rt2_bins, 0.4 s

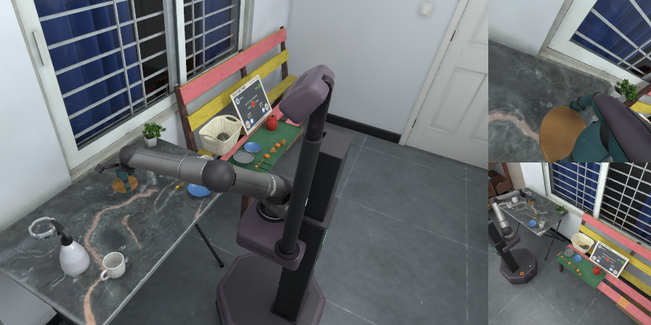R 616 224 854, 0 0 -100, 87 -50 0, 89, tips 15 -5 124, 24 99 126, 7 99 125, -10 43 56, -22 42 51. Base. Camera -216 909 1771, 33 -71 -62, -88 -47 7

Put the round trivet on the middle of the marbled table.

0 129 128 76 128 128 128 56 128 128 128 128 128 128 128 128 128 128 128 128 128 128 128 128 128 128
